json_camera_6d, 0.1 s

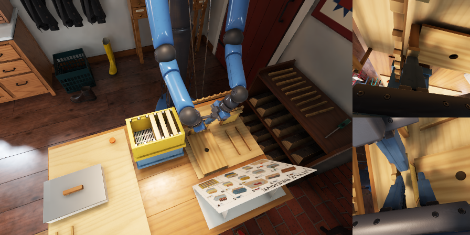R 134 38 927, 38 19 91, 33 89 -33, 27. L 170 21 955, -52 56 64, 34 83 -45, 0. Base. Camera 921, 4 -55 -83
{"right": {"position": [0.134, 0.038, 0.927], "rotation": [0.867, -0.418, -0.270, 0.326, 0.888, -0.325], "gripper": 0.027}, "left": {"position": [0.170, 0.021, 0.955], "rotation": [0.782, 0.014, 0.623, 0.340, 0.828, -0.445], "gripper": 0.000}, "base": [0.000, 0.000, 0.000]}

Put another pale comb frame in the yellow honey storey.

{"right": {"position": [0.134, 0.038, 0.927], "rotation": [0.867, -0.418, -0.271, 0.326, 0.888, -0.325], "gripper": 0.027}, "left": {"position": [0.171, 0.025, 0.956], "rotation": [0.779, -0.001, 0.627, 0.338, 0.843, -0.418], "gripper": 0.000}, "base": [0.000, 0.000, 0.000]}
